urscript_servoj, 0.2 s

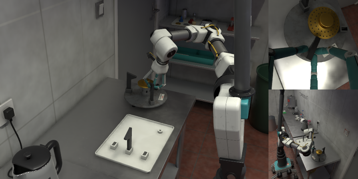R joints 122 65 -95 128 -99 105 19, 474 -306 144, 30 -33 -90, -76 -64 -2, 13, tips 0 -20 198, 7 6 197, -7 6 197. Torso joints 213. Base. Camera 37 989 897, 34 -80 -50, -92 -40 2
servoj([2.1350, 1.1349, -1.6541, 2.2339, -1.7233, 1.8313, 0.3289])
rq_move(237)
set_thumb([0.000, -0.020, 0.198])
set_index([0.007, 0.006, 0.197])
set_middle([-0.007, 0.006, 0.197])
set_torso([0.213])
set_base([0.000, 0.000, 0.0000])

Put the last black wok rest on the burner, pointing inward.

rq_move(233)
set_thumb([0.000, -0.019, 0.198])
set_index([0.010, 0.007, 0.197])
set_middle([-0.009, 0.007, 0.197])
set_base([0.000, 0.000, 0.0002])
